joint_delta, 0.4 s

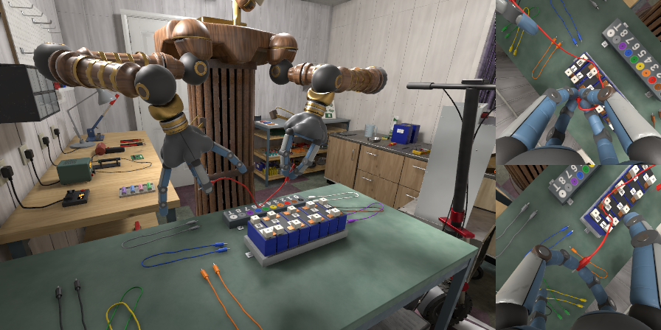R joints 85 91 -98 115 106 -73 34, 537 -421 256, -1 35 -94, 99 -13 -6, 6, tips 0 -13 162, 116 0 177, 0 13 162, -119 0 176. L joints 18 85 -90 100 92 -71 75, 599 -170 272, -7 -35 -93, -99 11 3, 6, tips 0 13 179, 12 0 180, 0 -13 180, -15 0 178. Torso joints 440. Base. Camera 1086 -664 529, -78 54 -33, 57 82 1

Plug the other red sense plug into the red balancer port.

R500455514588537540529494t500509493i500500500m500485489r504500502 L541543459562492448732494t497479486i479502487m493529480r529501480 B500500500
